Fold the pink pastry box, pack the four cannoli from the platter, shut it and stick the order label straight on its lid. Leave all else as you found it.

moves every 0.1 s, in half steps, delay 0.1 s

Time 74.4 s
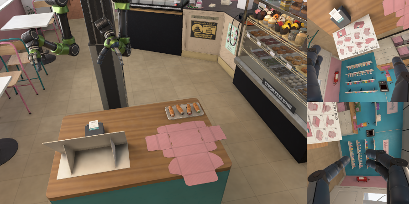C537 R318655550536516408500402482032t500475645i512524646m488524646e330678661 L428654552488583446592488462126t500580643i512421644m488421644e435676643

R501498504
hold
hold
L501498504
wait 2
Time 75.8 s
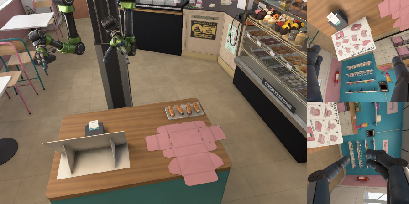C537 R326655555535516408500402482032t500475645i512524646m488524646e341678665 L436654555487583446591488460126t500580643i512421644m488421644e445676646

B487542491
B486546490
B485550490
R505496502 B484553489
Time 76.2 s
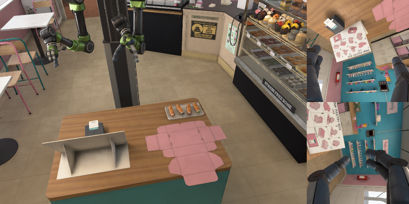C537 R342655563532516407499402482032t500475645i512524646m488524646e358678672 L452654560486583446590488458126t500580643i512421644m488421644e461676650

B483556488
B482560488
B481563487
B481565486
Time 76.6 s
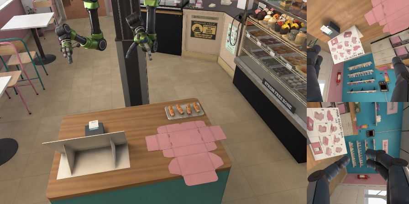C537 R363655573529516406498402482032t500475645i512524646m488524646e381678680 L473654566484583447588488454126t500580643i512421644m488421644e484676655

B480567486
B479569486
B479570485
B479571485
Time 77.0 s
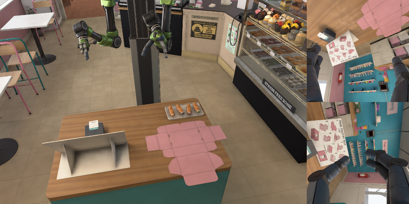C537 R387655583525516404498402482032t500475645i512524646m488524646e410678690 L496654571481583448586488451126t500580643i512421644m488421644e511676660

B478573485
B478573485
B478573485
B478572485
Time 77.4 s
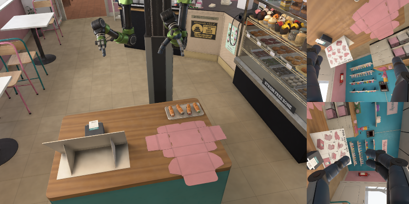C537 R410655592521516404497402483032t500475645i512524646m488524646e441678698 L519654575479583448584488447126t500580643i512421644m488421644e541676664

B478572485
B479571485
B480569486
B480567486
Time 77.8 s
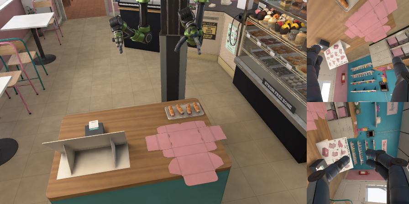C537 R440654601516516403496402483032t500475645i512524646m488524646e472678705 L548654580477583449581488443126t500580643i512421644m488421644e570676667

B480565486
B481563487
B482560488
B483557488
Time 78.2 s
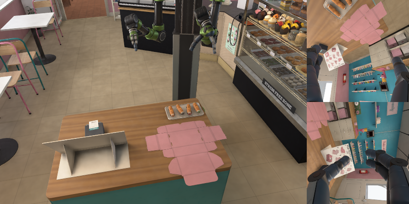C537 R462654607512516402496402483032t500475645i512524646m488524646e501678711 L569654582475583450579488440126t500580643i512421644m488421644e598676668

B484554488
B485550489
B485546491
B487542492
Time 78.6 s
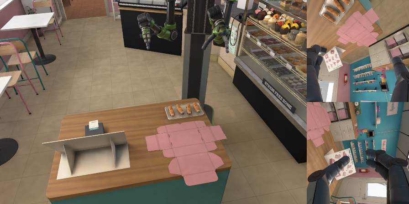C537 R484654612509516402495402483032t500475645i512524646m488524646e525678714 L591654583473583451577488437126t500580643i512421644m488421644e620676668

B488538492
B490534493
B491529494
B493524495
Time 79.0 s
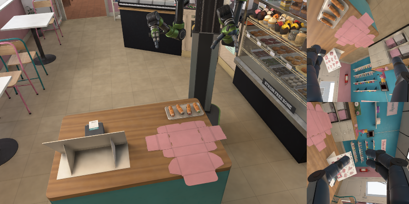C537 R499654615506516402495402483032t500475645i512524646m488524646e542678716 L604654584472583452576488436126t500580643i512421644m488421644e636676668

B494519496
B496514497
B497508498
B499504499
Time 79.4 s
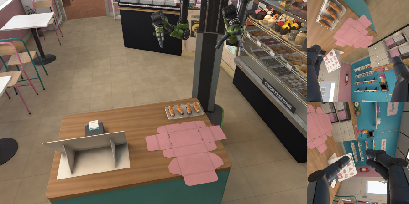C537 R505654616505516402495402483032t500475645i512524646m488524646e551678717 L611654583471583452575488435126t500580643i512421644m488421644e645676667

B501503498
B503507493
B504513488
B507520483
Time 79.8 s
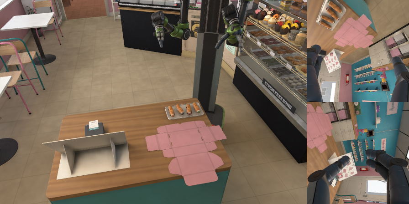C537 R504655617504516401494402483032t500475645i512524646m488524646e553678717 L609654583471583452574488434126t500580643i512421644m488421644e646676666

B509526478
B511531473
B513536468
B516540463
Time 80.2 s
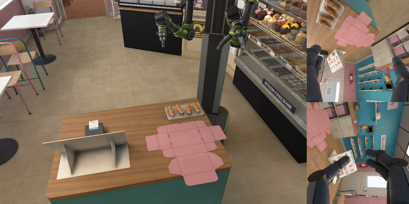C537 R509654617497516401493402484032t500475645i512524646m488524646e562678714 L611654575468583455569488429126t500580643i512421644m488421644e652676658

B517545459
B519549455
B521553452
B522557449
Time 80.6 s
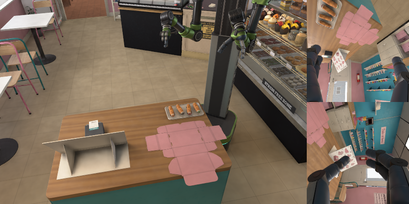C537 R511655618487516402491402485032t500475645i512524646m488524646e577678707 L608654565463583458561488422126t500580643i512421644m488421644e659676641

B523561446
B525563443
B526565441
B527567439
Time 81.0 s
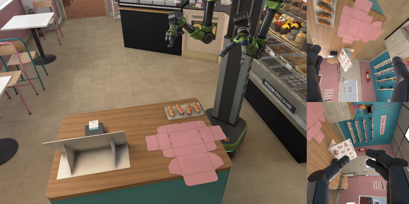C537 R519654617469516406489402487032t500475645i512524646m488524646e596678695 L604654548456583466546488412126t500580643i512421644m488421644e667676616

B528568438
B528569437
B528569437
B528569437
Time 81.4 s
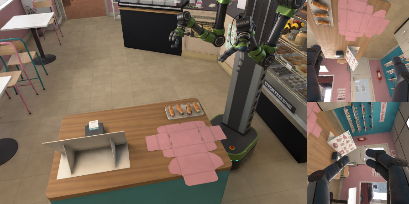C537 R524654615452516414486402489032t500475645i512524646m488524646e615678678 L596654531450583475529488405126t500580643i512421644m488421644e670676587

B528569438
B527568438
B526566440
B525564442
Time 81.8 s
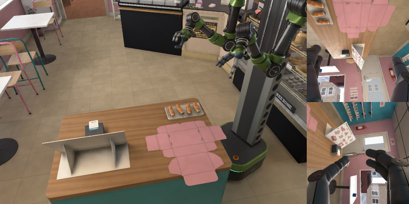C537 R530654612439516423485402491032t500475645i512524646m488524646e631678657 L587654518447583483513488402126t500580643i512421644m488421644e668676558

B524561444
B523558447
B522555451
B520552454
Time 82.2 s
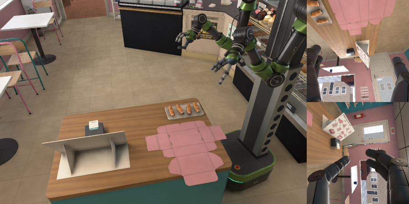C537 R535654608426516435483402494032t500475645i512524646m488524646e642678636 L574654505445583493495488401126t500580643i512421644m488421644e662676532

B518547457
B516542461
B514538466
B512533471
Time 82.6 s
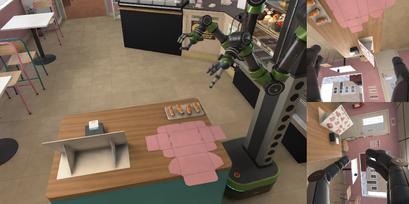C537 R538654606419517444483402496032t500475645i512524646m488524646e648678619 L564654499444583499484488402126t500580643i512421644m488421644e654676513

B510527475
B508522480
B506516486
B504510491
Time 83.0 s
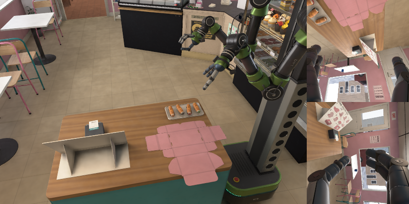C537 R539654603415517451483402497032t500475645i512524646m488524646e650678608 L557654495444583504476488404126t500580643i512421644m488421644e649676503

B501505496
hold
hold
hold
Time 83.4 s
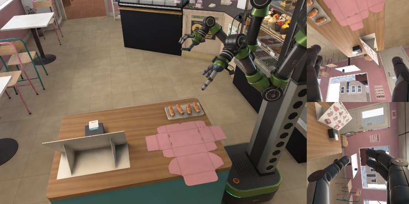C537 R540654603414516452483402498032t500475645i512524646m488524646e651678606 L557654495445583505475488404126t500580643i512421644m488421644e647676500

hold
hold
hold
hold
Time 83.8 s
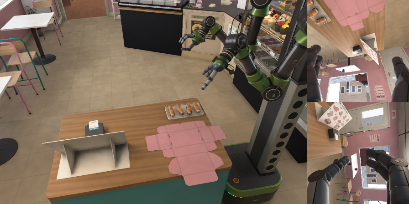C537 R540655604414516452482402498032t500475645i512524646m488524646e651678606 L556654495445583504475488404126t500580643i512421644m488421644e647676500

hold
hold
R503500501
R502504499e498506501 L502506499e498506501
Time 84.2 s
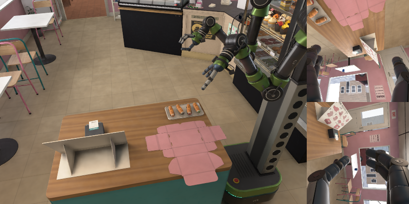C537 R540654604414516452483402498032t500475645i512524646m488524646e651678606 L557654495444583504475488404126t500580643i512421644m488421644e647676500

R502512499e498514501 L502514499e498514501
R502522499e498524501 L502524499e498524501
R502530499e498534501 L502530499e498532501
R504540499e498542501 L502540499e498542501
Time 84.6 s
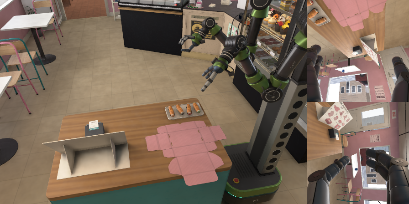C537 R540657604414516452482402498032t500475645i512524646m488524646e651680606 L556656495445583504475488404126t500580643i512421644m488421644e647678500

R504548499e500548500 L504548499e500548500
R504556499e504552499 L504556499e506552498
R502562499e506552498 L504560499e510554498
R502560499e506552498 L502560499e508554499
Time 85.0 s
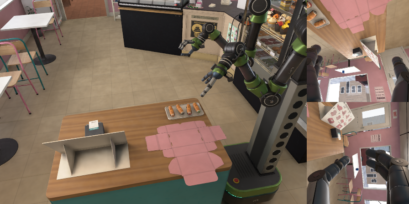C537 R540666604414516452483402498032t500475645i512524646m488524646e651688606 L557666495444583504475488404126t500580643i512421644m488421644e648685500

R502554499e502552499 L502554499e502552499
R502550499e498552501 L503550501e498552501
R503548501e498552501 L503550501e498552501
R503550501e498552501 L502552499e500552500
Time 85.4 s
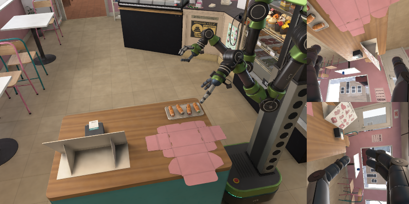C537 R540675603414516452483402498032t500475645i512524646m488524646e652697606 L556675495444583504475488404126t500580643i512421644m488421644e649695500

R503548501e498552501 L502550499e498552501
R504550499e500552500 L504550499e498552501
R504552499e500552500 L504552499e500552500
R504552499e500552500 L502550499e500552500
